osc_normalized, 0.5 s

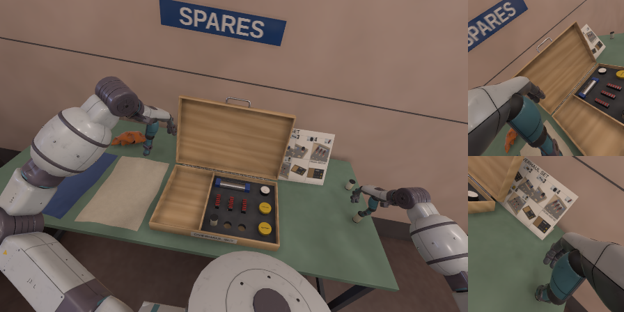R 758 -536 121, 0 1 -100, 96 27 0, 53, tips 21 21 153, 30 94 154, 6 95 155. L 680 378 382, 1 0 -100, -94 33 -1, 119, tips 21 14 152, 30 -130 154, 6 -130 154. Base. Camera 62 102 928, 74 0 -67, 11 -98 13

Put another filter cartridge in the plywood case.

[0.024, -0.187, -0.121, 0.000, 0.000, 0.000, 0.11, 0.000, 0.000, 0.000, 0.000, 0.000, 0.000, 0.000, 0.000, 0.000, 0.000, 0.000, 0.000, 0.000, 0.000, 0.000, -1.00, 0.000, 0.000, 0.000, 0.000, 0.000, 0.000, 0.000, 0.000, 0.000, 0.000, 0.000, 0.000]
